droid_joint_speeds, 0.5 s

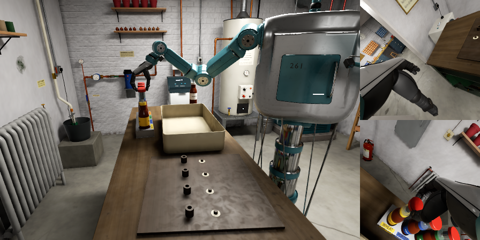R joints -19 44 73 97 37 -90 10, 186 -733 257, 4 3 -100, 52 -86 -1, 34, tips 15 21 124, 24 72 125, 7 70 125. L joints 64 38 -67 125 38 -97 73, 436 129 260, 0 0 -100, -100 0 0, 96, tips 15 12 123, 21 -106 124, 4 -106 125. Torso joints 473. Base. Camera 1066 -166 453, -87 -35 -34, -37 93 -1

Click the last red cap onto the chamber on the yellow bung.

[0.00, -0.04, -0.03, -0.03, -0.02, 0.06, -0.02, 0.80, 0.000, 0.000, 0.000, 0.000, 0.000, 0.000, 0.000, 0.000, 0.000, 0.00, -0.01, 0.00, 0.00, 0.00, 0.00, 0.00, 0.00, 0.000, 0.000, 0.000, 0.000, 0.000, 0.000, 0.000, 0.000, 0.000, 0.000, 0.000, 0.000, 0.000]
